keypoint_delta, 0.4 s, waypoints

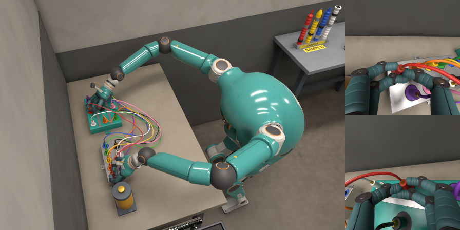R -420 1102 967, -60 52 -61, -51 34 79, 0, tips 0 -8 130, 12 14 133, -12 -5 127. L -257 1103 609, -69 72 9, -8 -20 98, 0, tips 0 8 129, 12 -15 133, -12 4 126. Base. Camera 1162, 0 76 65, 100 0 0

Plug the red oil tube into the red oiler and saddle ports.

R499506494503519512505518514t500522481i500473483m500490492 L498516504503504487506504487t500478481i500527483m500509492 B500500500
